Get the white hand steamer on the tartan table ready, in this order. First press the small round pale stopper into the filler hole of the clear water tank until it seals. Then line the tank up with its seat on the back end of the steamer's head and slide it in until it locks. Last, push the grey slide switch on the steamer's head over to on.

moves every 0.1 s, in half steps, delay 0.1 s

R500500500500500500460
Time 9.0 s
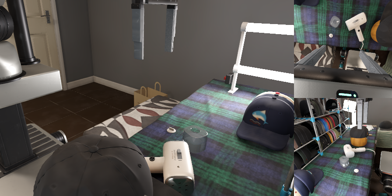C523 R506530398500600500438500422128e423429404

R507518509500500500460
R521544523500500500461
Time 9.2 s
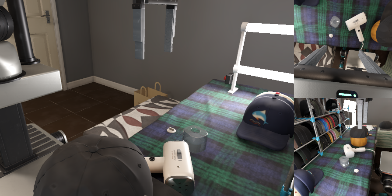C523 R506530398500600500438500422111e423429404

R535574537
R546598546
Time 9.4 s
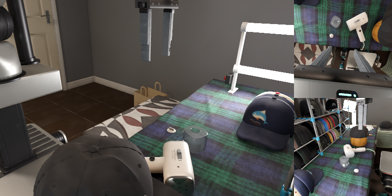C523 R507533400500600500438500422083e424430404

R547612549
R547620549
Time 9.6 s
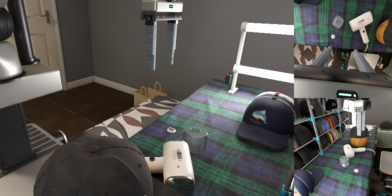C523 R512544405500600500438500422083e433435405

R545622548
R544624547
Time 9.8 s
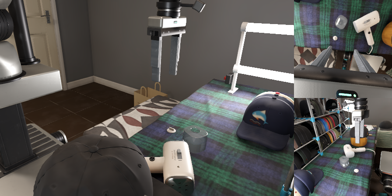C523 R515551408499600500438500422083e436437406

R540622546
R538618541
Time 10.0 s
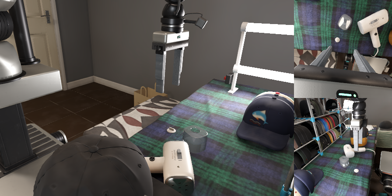C523 R520564413499600500438499422083e446445408

R530604533
R525586525
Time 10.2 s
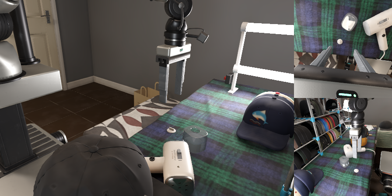C523 R522571415499600500438499422083e449448409

R515558517
hold
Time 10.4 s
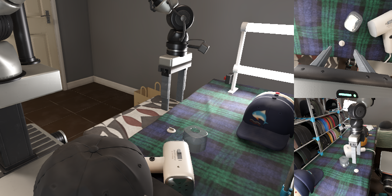C523 R524579418500600500438500422083e455454411

hold
hold
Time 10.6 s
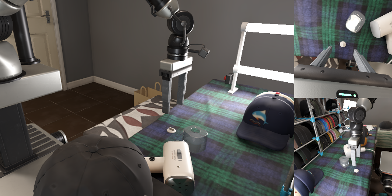C523 R524580418500600500438500422083e455455411

R500506500500500500460
R502534501500498500460
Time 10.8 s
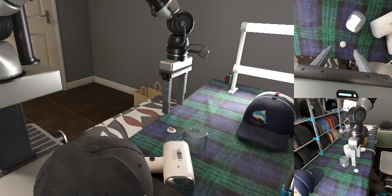C523 R524581418500600500438500422083e455455411

R503568499500496500460
R503596499500494500464
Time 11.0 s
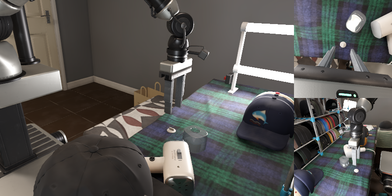C523 R524583418500600500438500421046e456456411

R503606499500494500500
R502592501
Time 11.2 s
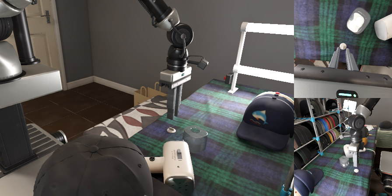C523 R525593418500600500440500420021e461462411

R502572501
R500542500
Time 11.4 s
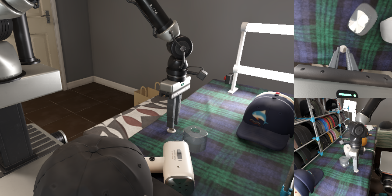C523 R525600418499600500441500420021e463467412

hold
hold
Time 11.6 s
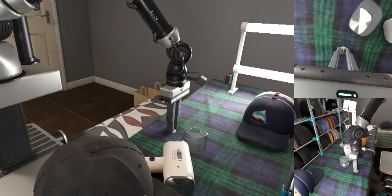C523 R525602418500600500441500419021e464468412

hold
R500500500500500500479
hold
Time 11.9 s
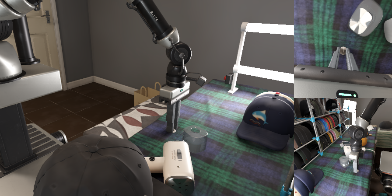C523 R525603418500600500441500419021e464468412

hold
R500496500500498500500
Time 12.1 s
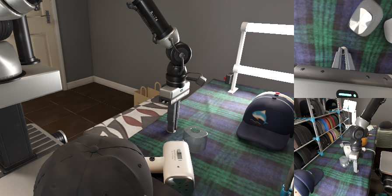C523 R525603418500600500441500419003e464468412

R503472497500488500500
R505442493500474500500
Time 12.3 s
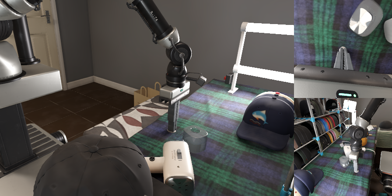C523 R525602418500600500441500419002e464468412

R509414488500462500500
R508404486500454500500
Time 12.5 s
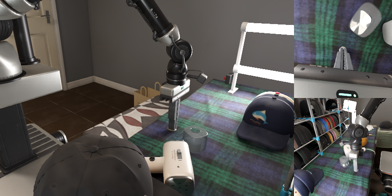C523 R525599418500600500445500416002e463466411

R512408481500452500500
R514422480500450500500
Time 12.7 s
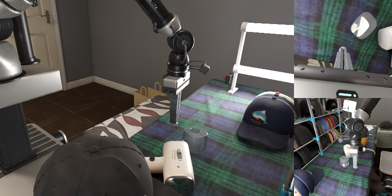C523 R526589416500600500459500409002e459460407

R520448471500450500500
R525474465500450500500
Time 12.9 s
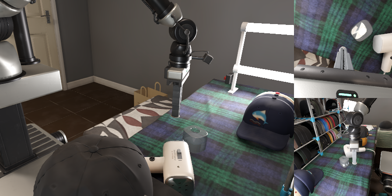C523 R527584415500600500469500405002e458458406

R527490459500450500500
R528498457500450500500
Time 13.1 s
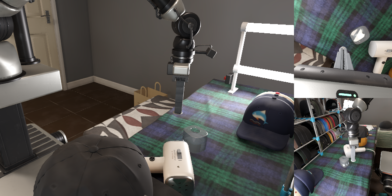C523 R529581413500600500483500401002e458458404

R529500460500450500500
R529500460500450500500
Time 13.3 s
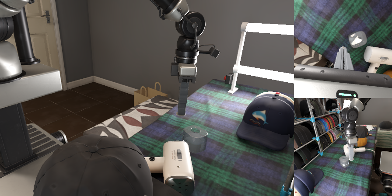C523 R531581409500600500497500400002e459460401

R530502458500450500500
R530500458500450500500
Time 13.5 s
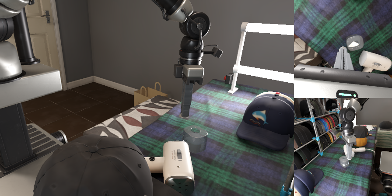C523 R534581405500600500515500401002e460463396

R528504457500452500500
R527508459500454500500
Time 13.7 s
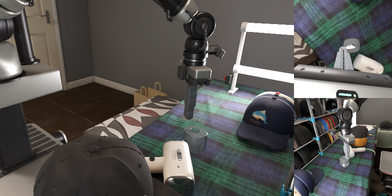C523 R536581401500600500529500404002e461465394

R525514465498462499500
R521518469498470499500
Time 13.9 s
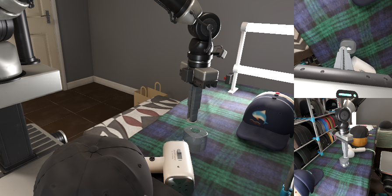C523 R538581399500600500538500408002e462466392

R514516482
hold
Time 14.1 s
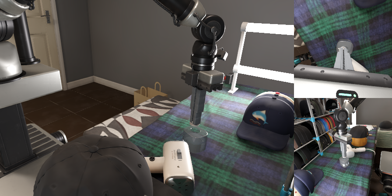C523 R540583396500600500547500412002e463469391

hold
hold
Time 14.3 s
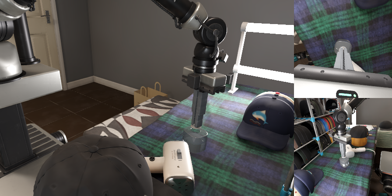C523 R540584395500600500550500414003e464470390

hold
R497506501
R497512501
